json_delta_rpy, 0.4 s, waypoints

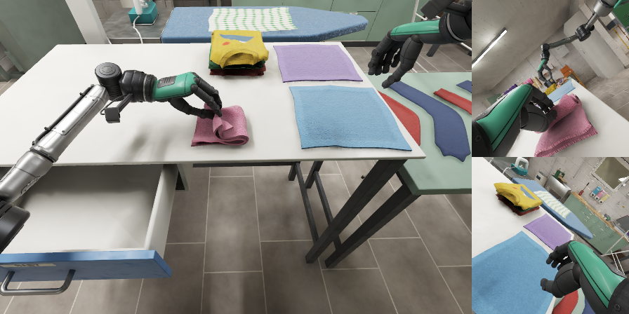R 599 -323 1020, 7 9 -99, 98 18 8, 31, tips 15 24 124, 21 70 125, 4 70 125, -13 70 122, -28 72 109. L 560 55 944, 1 -67 -74, 0 74 -67, 0, tips 20 -47 121, 20 -62 127, 4 -58 126, -12 -50 121, -28 -52 109. Base. Head 0 42. Camera 141 0 1284, 65 0 -76, 0 -100 0

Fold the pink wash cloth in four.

{"right": {"thumb": {"thumb_x": 0.3, "thumb_y": 0.6, "thumb_z": 0.0}, "index": {"index_x": 0.0, "index_y": -0.4, "index_z": 0.0}, "middle": {"middle_x": 0.0, "middle_y": 0.1, "middle_z": 0.0}, "ring": {"ring_x": 0.0, "ring_y": -0.4, "ring_z": 0.0}, "little": {"little_x": 0.1, "little_y": -0.6, "little_z": 0.0}}, "left": {"position": {"x": -1.8, "y": 3.7, "z": -1.8}, "rotation": {"roll": 2.8, "pitch": 0.0, "yaw": 0.0}, "thumb": {"thumb_x": -3.9, "thumb_y": 5.6, "thumb_z": 1.5}, "index": {"index_x": 0.3, "index_y": 7.0, "index_z": -2.5}, "middle": {"middle_x": -0.2, "middle_y": 1.0, "middle_z": -1.5}, "ring": {"ring_x": 0.0, "ring_y": -8.0, "ring_z": 0.0}, "little": {"little_x": 0.5, "little_y": -6.2, "little_z": 0.0}}}
